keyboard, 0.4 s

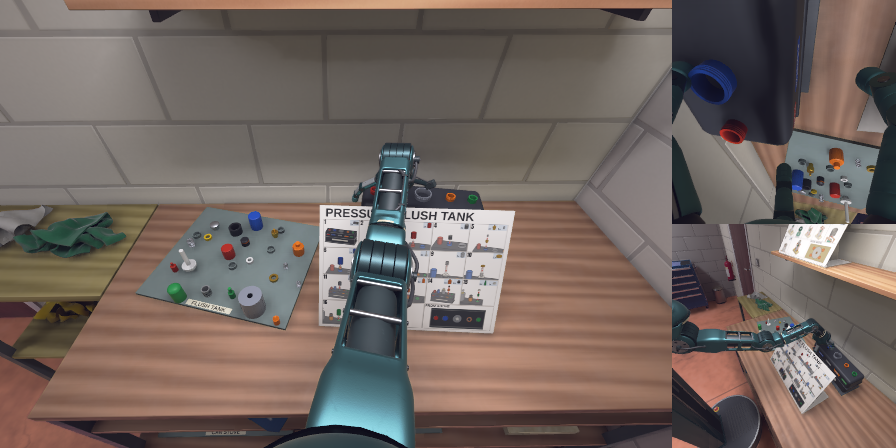R 131 557 643, -17 96 22, -62 7 -78, 144, tips 0 -87 149, 66 38 153, -66 38 153. Base. Camera 696, 0 70 71, 100 0 0

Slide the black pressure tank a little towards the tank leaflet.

> d1 x19 thumb 0 8 1
